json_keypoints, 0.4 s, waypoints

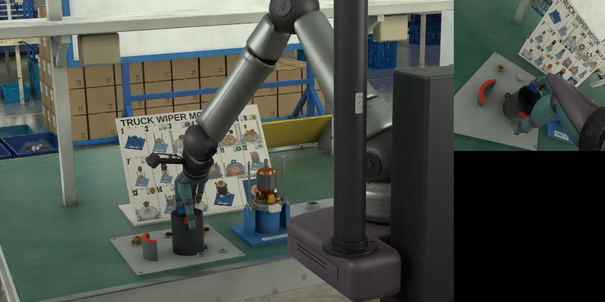R 533 239 86, 1 -1 -100, 99 -11 1, 96, tips 15 -11 123, 21 102 125, 4 104 125, -12 105 122, -28 103 103. Base. Camera -1074 771 662, 90 -36 -24, -38 -93 -3
{"arm": {"points": [531.7, 239.3, 205.8, 475.5, 244.9, 85.1, 590.8, 232.4, 86.5], "thumb": [15.1, -10.6, 123.4], "index": [21.2, 102.1, 125.4], "middle": [3.7, 103.8, 125.5], "ring": [-12.4, 104.7, 121.9], "little": [-28.2, 103.2, 102.9]}, "base": [0.0, 0.0, 0.000]}

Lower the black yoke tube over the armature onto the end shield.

{"arm": {"points": [531.6, 238.9, 205.8, 488.0, 243.2, 85.2, 578.7, 234.1, 86.5], "thumb": [15.3, 9.1, 124.5], "index": [21.2, 104.0, 125.2], "middle": [3.8, 85.9, 125.5], "ring": [-12.4, 87.8, 122.0], "little": [-27.2, 94.2, 106.9]}, "base": [0.0, -0.4, 0.000]}
